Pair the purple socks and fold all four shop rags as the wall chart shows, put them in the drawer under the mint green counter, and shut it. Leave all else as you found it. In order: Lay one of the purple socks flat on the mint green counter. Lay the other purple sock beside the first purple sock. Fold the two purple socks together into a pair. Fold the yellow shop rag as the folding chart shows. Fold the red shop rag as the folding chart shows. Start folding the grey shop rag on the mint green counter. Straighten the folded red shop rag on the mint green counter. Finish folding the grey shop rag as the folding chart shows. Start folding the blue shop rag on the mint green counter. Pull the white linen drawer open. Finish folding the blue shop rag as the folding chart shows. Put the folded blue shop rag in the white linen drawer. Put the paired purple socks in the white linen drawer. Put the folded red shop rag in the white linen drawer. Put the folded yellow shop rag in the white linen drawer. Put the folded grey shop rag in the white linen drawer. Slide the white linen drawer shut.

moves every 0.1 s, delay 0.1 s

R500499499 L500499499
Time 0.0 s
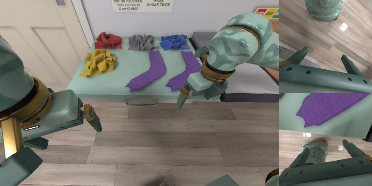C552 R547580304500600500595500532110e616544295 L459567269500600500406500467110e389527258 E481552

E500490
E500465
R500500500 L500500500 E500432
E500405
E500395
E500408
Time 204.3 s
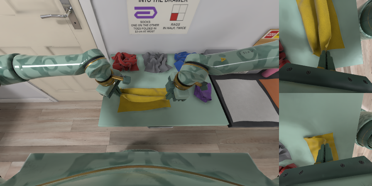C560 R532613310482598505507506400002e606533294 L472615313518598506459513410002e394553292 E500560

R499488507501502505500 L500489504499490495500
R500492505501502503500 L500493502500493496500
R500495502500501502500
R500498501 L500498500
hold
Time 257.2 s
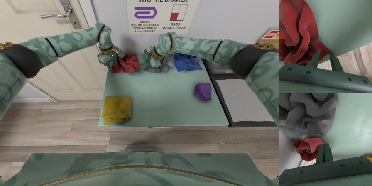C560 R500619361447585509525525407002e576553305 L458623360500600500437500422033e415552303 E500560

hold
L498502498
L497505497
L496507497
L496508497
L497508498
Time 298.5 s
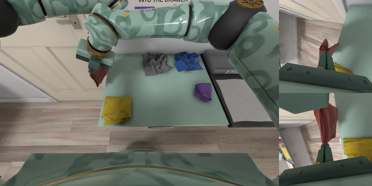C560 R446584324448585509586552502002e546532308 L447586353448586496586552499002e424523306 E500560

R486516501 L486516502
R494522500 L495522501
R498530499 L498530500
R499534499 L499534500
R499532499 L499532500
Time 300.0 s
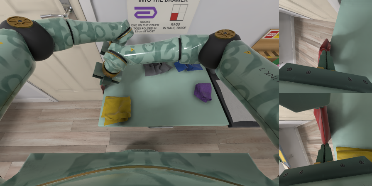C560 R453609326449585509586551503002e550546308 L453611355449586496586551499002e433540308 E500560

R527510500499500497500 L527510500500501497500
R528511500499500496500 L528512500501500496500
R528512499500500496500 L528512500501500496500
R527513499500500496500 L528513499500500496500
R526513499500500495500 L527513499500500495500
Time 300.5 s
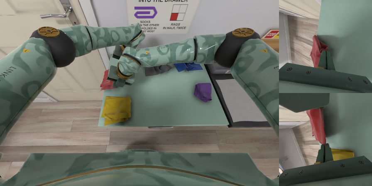C560 R467614326454588509589546502002e561546309 L468617355454589496589546499002e445545307 E500560

R526514500500500493500 L525514500501500493500
R524514500500500492500 L524513500501500492500
R520512499500501492500 L520512499501500492500
R516509499500501494500 L516509500501500494500
R509505499500500496500 L508505500500500496500
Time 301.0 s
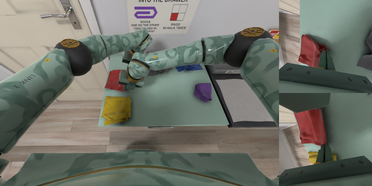C560 R480622326464593510593536502002e565545309 L480624355464593496593536499002e454551305 E500560

hold
hold
hold
hold
hold
L500499500
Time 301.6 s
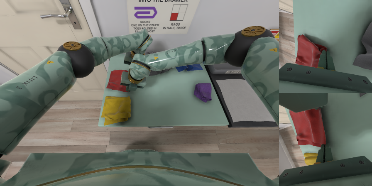C560 R482623326467594510595533502002e566545309 L482625355468595496595532499002e455552304 E500560

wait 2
R501501499 L502500500
R502502499500500500510 L503501500500500500510
R502502499500500500507 L502502499500500500508
R501501499
L500500500500500500497
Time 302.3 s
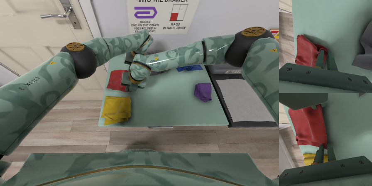C560 R483624326467594510595533502009e566545309 L483626355468594496595532499010e456553304 E500560

hold
L501500499500500500505
L500500499
hold
R500500500500500500510 L500499500500500500510
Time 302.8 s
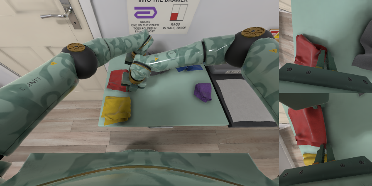C560 R483624326467594510595533502008e566545309 L483626355468595496595532499008e457553304 E500560

hold
L500500499
hold
R500499499 L500499499
R502495498 L502495499
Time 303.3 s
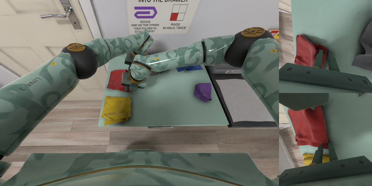C560 R483624326467594510595533501018e566545309 L483626355468594496595532499018e457553304 E500560

R505490497500501499500 L504490499500501499500
R508484497 L507484499500501498500
R510481496500501498500 L509480499500501497500
R513480496500501498500 L509480498500501497500
R514481497499501498500 L506481498500501497500
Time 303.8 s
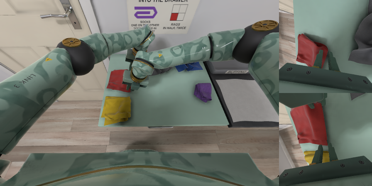C560 R486618324469595510595531501018e569541309 L486621355470595496595530498018e456549305 E500560

R516484499499501498500 L503483498499502497500e489494502
R518487500499502498503 L501485498499504496503
R522488500499503498500 L499487496498507496500
R526488500498504497500 L499487496498510496500
R529488500498504497500 L499487496498512496500
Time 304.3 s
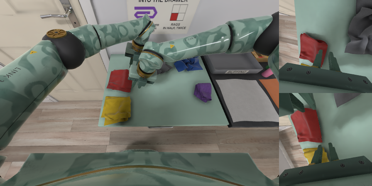C560 R495611324472596510596528497021e577534307 L488612354476597497597524492021e449545307 E500560

R530489500498504497500 L498487496498514495500
R532490500498505497500 L498488495498516495500
R533490500497505497504 L498489494497517495504
R534491500497505497500 L498489495497518495500
R533492500498505497500 L498490495498518495500
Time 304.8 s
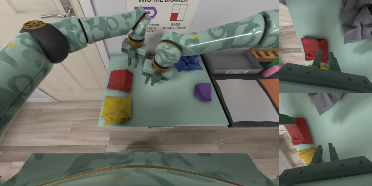C560 R511605324478597508597523488025e589528303 L487606352483599498593515466025e440542308 E500560

R531493499498505498500 L499492495499518495500
R528494500498505498503 L499494495499518495503
R526496500498505498500 L499495496499518496500
R523498500499505498500 L499497495499517496500
R520499501499505499500 L499498496500516496500
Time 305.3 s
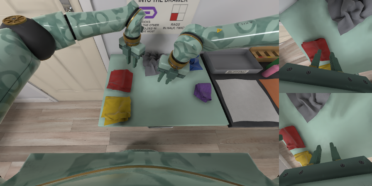C560 R526602324482598507596519479028e600525297 L486603350491600500577507437028e433539308 E500560

R518499502499504499500 L500499495500516497500
R517499503499504499500 L501499496500516497500
R517500504499505499500 L502500496500517497500
R517500506499505500500 L502500495501518496500
R517500508499505500500 L502500495501518497500
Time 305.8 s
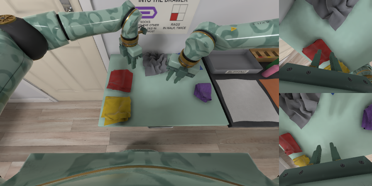C560 R536602326484598506594517471028e606525293 L487602348497600501555502417028e428539308 E500560

R516499509500505499500 L503500495501519497500
R516500510500505499503 L503500495501519497503
R515500511499505500500 L503500495502519497500
R515500512499505500500 L503500495502519497500
R515499513500505500500 L504500496502520497500
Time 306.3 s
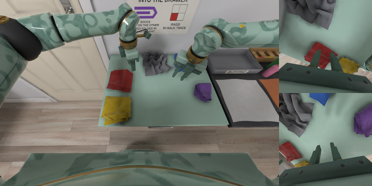C560 R544602331484599506591517462031e610525290 L488603345503600503524502403031e424539307 E500560

R514499513500504499500 L504500496502519497500
R514499513499504499500 L504500495503519497500
R513499513499504500500 L503500495503518497500
R513500513500505500500 L504500495503518498500
R512500513500505500500 L504500496503517498500
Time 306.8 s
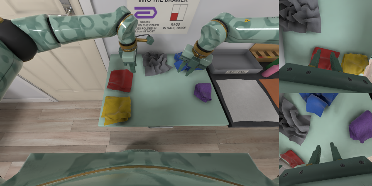C560 R552602338485599506588516455031e611526289 L490603343510599505490506401031e421539306 E500560

R511500513500504500500 L504500496503516498500
R509499512500503500500 L503500497503515498500
R509499511500503499500 L503500496502514499500
R508499510500503499500 L503500497502513499500
R507499510500503500500 L503500497502511499500
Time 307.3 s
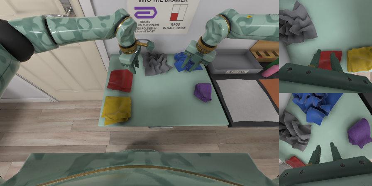C560 R557602345486599507584516449031e610527290 L492604342514599506462511408031e420539306 E500560

R506499508500503500503 L503500497502509499503
R506500507 L502500497502508499500
R505500505500502500500 L502500498502507499500
R503500504 L501499499501505500500
L501499499501503500500
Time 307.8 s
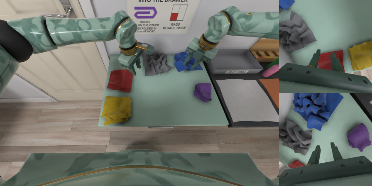C560 R560602349486599507582515445034e609527291 L493604340517598507447515416034e419539306 E500560

hold
R500499500
hold
hold
R497500502500499499500 L500501501
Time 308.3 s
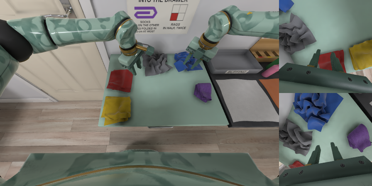C560 R561602350486599507582515444034e609527291 L494604340517598507445516418034e419539306 E500560

R494502506499498498497 L501503502500501499500
R490504512499496496500 L503507504500502498500
R487506517499495495500 L504509505500503498500
R484508520498494494500 L505511505500503498500
R483509522498493494500 L505511506500503497500
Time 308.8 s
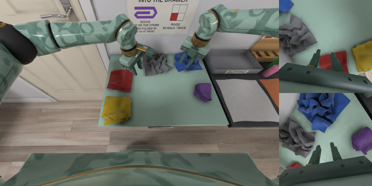C560 R556604356491600504586510449031e602528296 L495607342519598506443517420034e420541306 E500560

R482510522498493494500 L505511506500503497500
R483510521499494495497 L504510506501503498500
R486511517499495496500 L503507504501502498500
R490512514 L502504503500502499500
R494514510500499499500 L501501501500501499500
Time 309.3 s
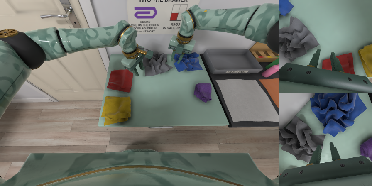C560 R548610366500600499591500459028e582532306 L497612345524597506440519422034e422546306 E500560

R496516508
R497515505 L500500499
R498512503
R499506501
R500502500
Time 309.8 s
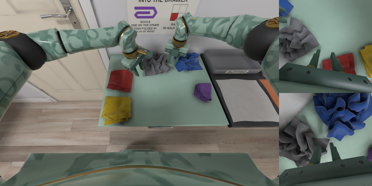C560 R546617370500600499591500459028e575539308 L497613345524597505440520423034e423546306 E500560

hold
hold
R500506499
R500513499
R500517499
R500517499
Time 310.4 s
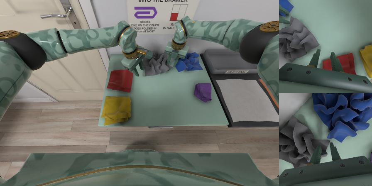C560 R546621370500600500591500459028e574541308 L497613345524597505440520423034e423546306 E500560

R500514499
R500510499
R500505500
R500503500
hold
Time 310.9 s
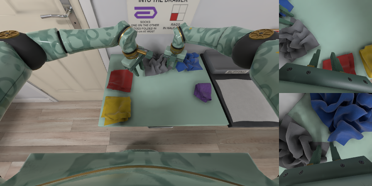C560 R546627370500600500591500459028e572546308 L497613345524597506440520423034e423546306 E500560

hold
R500503500500499499490
R500503499500499499490
hold
R501503499500500500504
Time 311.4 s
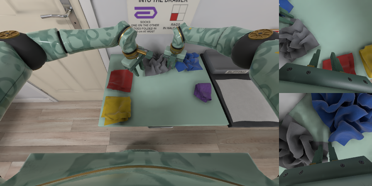C560 R546627370500600500591500460018e572546308 L497613345524597506440520423034e423546306 E500560

R501503499499500500497
R500503499
hold
hold
R500503499500500500494
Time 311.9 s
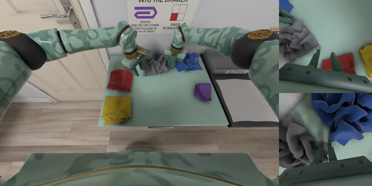C560 R546627370500600500591500460015e572546308 L497613345524597506440520423034e423546306 E500560

hold
hold
R501503498500501499497
hold
R500503498499500500504
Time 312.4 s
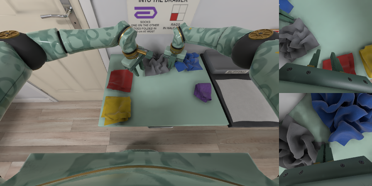C560 R546627370500600501591500459003e572546308 L497613345524597506440520423034e423546306 E500560

hold
R500503499500500500495
hold
hold
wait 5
R500498498
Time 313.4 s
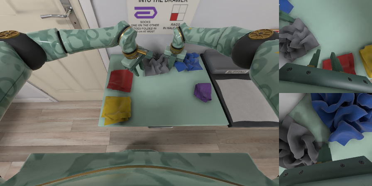C560 R546627370500600501591500459000e572546308 L497613345524597506440520423034e423546306 E500560

R500492498499500500513
R500488499
R500487499500500500516
R500491498
R500493498
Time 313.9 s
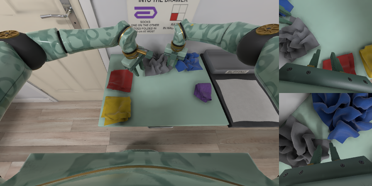C560 R546622370500600500591500459026e573543308 L497613345524597506440520423034e423546306 E500560

hold
hold
hold
R500504500500499500500
R500507500500498500500
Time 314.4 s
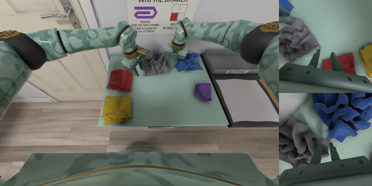C560 R546621369500600500591500459026e574542308 L497613345524597505440520423034e423546306 E500560

R500510500500496500500
R501509500500495500505
R503506500500495500500
R504502501500494500509
R505500501500494500500
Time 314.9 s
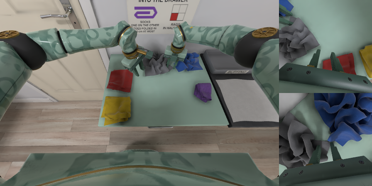C560 R547625370500600500594500466035e573545308 L497613345524597505440520423034e423546306 E500560

R505500500500495500500
R504501500500497500500
R501503500
R500504500
R500503499
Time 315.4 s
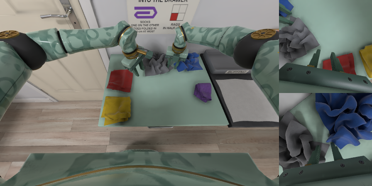C560 R548626370500600500596500472035e573546308 L497613345524597505440520423034e423546306 E500560

R500503499
hold
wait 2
R500503499500500499494
hold
hold
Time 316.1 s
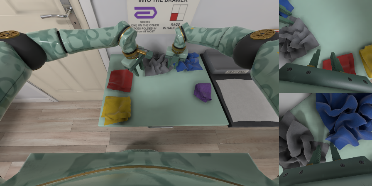C560 R548627370500600500596500472029e573546308 L497613345524597506440520423034e423546306 E500560

hold
R501503499500500500492
hold
hold
hold
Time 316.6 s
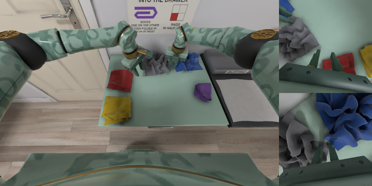C560 R548627370500600501596500472021e573546308 L497613345524597506440520423034e423546306 E500560

R501503499499500499495
hold
hold
R501503498500500500500
R501503498500500500494
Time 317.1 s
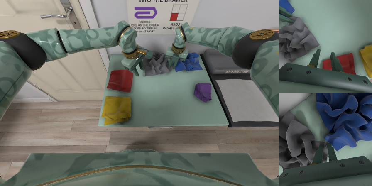C560 R548627370500600500596500472016e573546308 L497613345524597506440520423034e423546306 E500560

hold
hold
hold
R501503499500500499497
hold
hold
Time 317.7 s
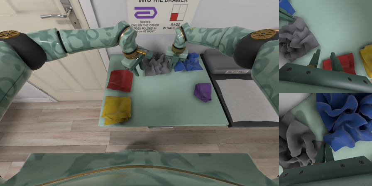C560 R548627370500600501596500472005e573546308 L497613345524597506440520423034e423546306 E500560

R501503499499500500500
R501503499499500500495
hold
hold
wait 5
R500497498501502501500 L501500501500501501500
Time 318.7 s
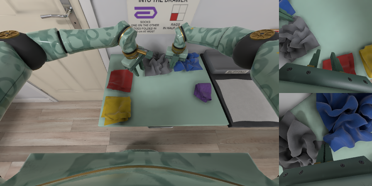C560 R548627370500600500596500473002e573546308 L497613345524597506440520423034e423546306 E500560

R500492498501504503500 L502501502500501502500
R500486498502506505500 L504502502500501503500
R499484498502507506500 L504503502501501503500
R499488497502508506500 L505504503501501503500
R500493497501510507500 L505504504500500503500
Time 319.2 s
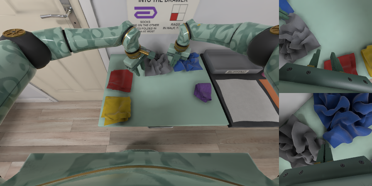C560 R548621369493600503593507464002e579542307 L499614347520598506437517424034e426546307 E500560

R501495497500511508500 L505504504500500503500
R501495497500512508500 L505505504501500503500
R501495496499514509500 L506506504501501504500
R501496495498515509500 L506506504500500504500
R502497495498516510500 L506506505500500504500
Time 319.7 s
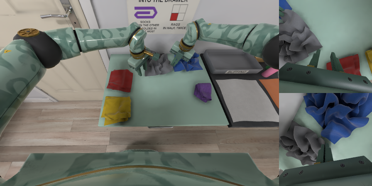C560 R549619368481598506581519445002e588542304 L502617349514599506436514424034e433546307 E500560

R502497495498516510500 L506507505501500504500
R502497495497516510500 L506507505501500505500
R501497495496516510500 L506506505501500505500
R501498495496515510500 L506506504501500504500
R501498496496514509500 L505506504501500503500
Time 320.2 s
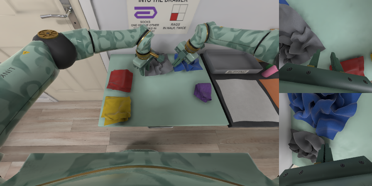C560 R549617366466594508558528423002e596544300 L505620352506600506435509424034e443547307 E500560

R502498496495512508500 L505505504500500503500
R501497496496511507500 L505504503500500503500
R502499496496510506500 L504503502501500503500
R501498497497508505500 L503502502
R500499498498506504500 L502502502501500501500
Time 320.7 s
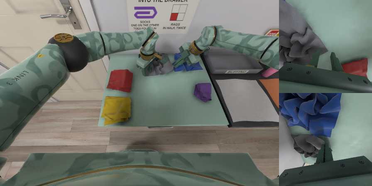C560 R550616364456589509537527411002e601546296 L507623354501600507435506425034e452548306 E500560

R500499499498503503500 L501502501500500501500
R500500499
R500499499500501500500
hold
hold
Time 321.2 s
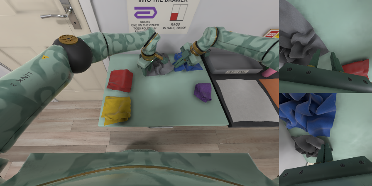C560 R550616364453588509532527409002e602547295 L508623354500600507435505425034e454548305 E500560

R500500500 L500499500
hold
L500502500499500501500
L500506500498500502500
L500509499498500502500
L501510499498500502500
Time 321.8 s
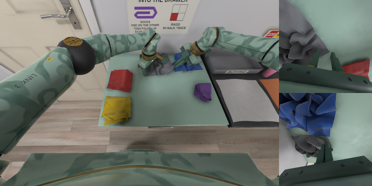C560 R550616364453588509532527409002e602547295 L508625354498600505435502424034e457549305 E500560

L500509500
L500507500
L500505500
L500503500
L500502499500500500497
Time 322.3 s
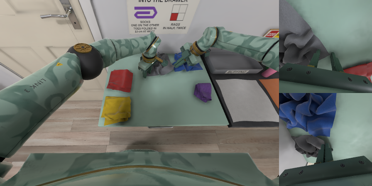C560 R550616364453588509532527409002e602547295 L508629355497600503434500424034e461552303 E500560

hold
hold
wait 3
L499502499500500501496
hold
hold
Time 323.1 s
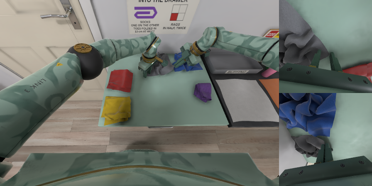C560 R550616364453588509532527409002e602547295 L508629355497600504434501424027e461552303 E500560

hold
L499502499499500500493
hold
hold
L499502499500500501500
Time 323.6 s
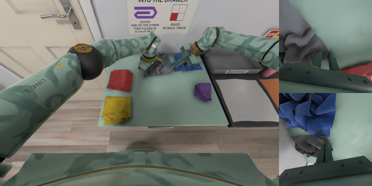C560 R550616364453588509532527409002e602547295 L508629355497600503434501424020e462552303 E500560

L499502499500500501495
hold
hold
hold
L499502498500500500494
hold
